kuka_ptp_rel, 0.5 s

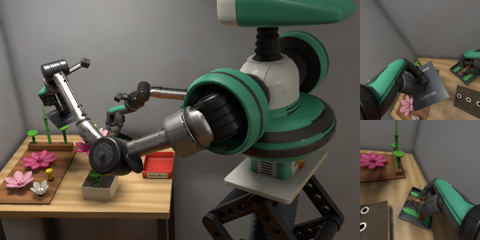R joints 53 10 -48 67 25 -57 51, 650 11 63, 3 33 -94, 100 -6 1, 5, tips 14 33 124, 16 61 124, 6 45 63, -10 43 56, -22 42 51. L joints 60 27 -23 78 47 -80 9, 657 203 240, 1 -18 -98, -97 22 -5, 10, tips 15 -32 125, 24 -56 126, 6 -57 126, -10 -43 57, -22 -41 52. Torso joints 268. Base. Camera -361 885 800, 54 -70 -46, -80 -61 -2

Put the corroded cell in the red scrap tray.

R: PTP_REL {A1 -9.99, A2 6.96, A3 -1.69, A4 32.80, A5 -13.47, A6 -22.88, A7 22.28}
R: GRIP(0.0)
R: SET_thumb({thumb_x 0.8, thumb_y 1.2, thumb_z -0.2})
R: SET_index({index_x 0.9, index_y -1.9, index_z 0.0})
L: PTP_REL {A1 0.02, A2 -0.03, A3 -0.01, A4 -0.14, A5 0.01, A6 0.06, A7 -0.07}
L: GRIP(0.0)
